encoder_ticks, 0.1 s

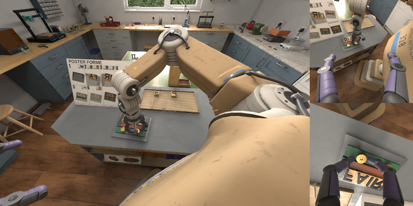R joints 100 18 -115 109 -67 1 120, 344 -164 37, 0 0 -100, 51 86 0, 30, tips 0 -24 145, 0 23 146. L joints 97 52 -45 144 -64 23 -134, 262 88 346, 13 -77 -63, -95 -28 16, 126, tips 0 75 146, 0 -74 147. Torso joints 515. Base. Head -42 47. Camera 80 -53 545, 51 -46 -73, -67 -74 0
3187,2256,744,3292,1291,2057,3418,30,0,-24,145,0,23,146,3146,2637,1538,3688,1322,2313,519,126,0,75,146,0,-74,147,515,0,0,2048,1570,2580

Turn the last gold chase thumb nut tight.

3209,2248,715,3295,1320,2071,3111,32,0,-25,145,0,25,146,3150,2635,1539,3686,1321,2316,521,126,0,75,146,0,-74,147,514,0,0,2048,1570,2580
